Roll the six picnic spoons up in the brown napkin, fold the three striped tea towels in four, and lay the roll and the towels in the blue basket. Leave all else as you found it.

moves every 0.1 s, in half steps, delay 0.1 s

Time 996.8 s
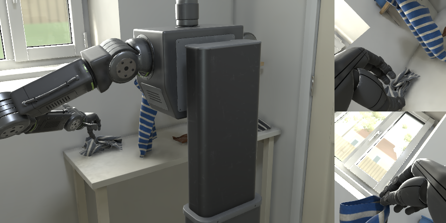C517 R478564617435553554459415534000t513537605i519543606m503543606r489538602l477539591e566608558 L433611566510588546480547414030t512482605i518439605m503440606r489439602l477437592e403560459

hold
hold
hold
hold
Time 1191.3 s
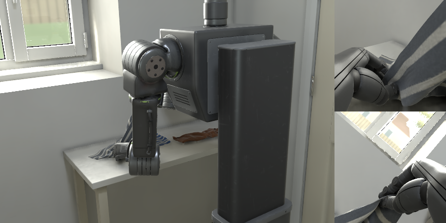C517 R469599609451571551451429551000t513534605i520541605m504541606r489539602l477540592e578595579 L451646601490561579599513503000t513461601i518451605m503453604r489456602l477454592e483608494

R502498496501500501500 L471470472495512521500e446500466
R503498494503500503500 L461462462494516528500
L459458459493518531500t501488495
R503498494503500503500 L460456461495518532500i499512496
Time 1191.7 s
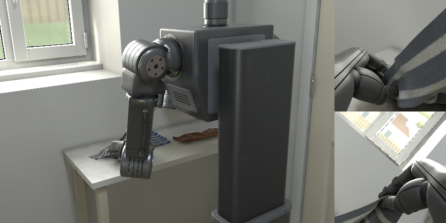C517 R469599609450570551452429551000t513534605i520541605m504541606r489539602l477540592e578595579 L447643598488561578598522497000t513461601i518451605m503453604r489456602l477454592e476608489

R504498496 L461454462493518534500
R506496495503500503500 L467452465493518534500m501503499r500501500l500501500
R507494493504500502500 L471450467493518534500
R507492493506500503500 L477448470493518534500t501488494i498512495
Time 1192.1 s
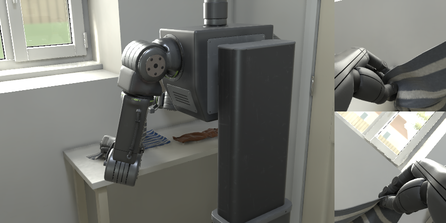C517 R470599608449569552453427550000t513534605i520541605m504541606r489539602l477540592e579596578 L440635592485562577590540486000t514460602i519451606m503453604r489456602l477455592e468607480

R510490493504500504500 L480444470493518534500m500504498r500501500l500501500
R510490493504500504500 L482442473493518534500
R512490492504500504500 L485442473493518534500
R510490490504500504500 L487442474493518534500
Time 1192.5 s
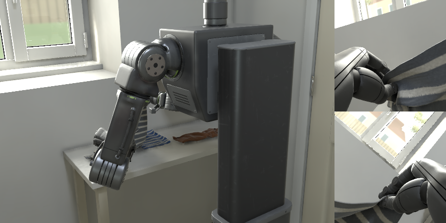C517 R471597607448566554454425548000t513534605i520541605m504541606r489539602l477540592e580596577 L436626586480562576579556474000t513460602i518451606m503454604r489457602l477456592e460605472

R510490490504500504500 L488442476493518534500
R510486490504500504500 L489440477493518534500
R512484492 L492438477493518531500
R512482492504500504500 L495434477495518530500
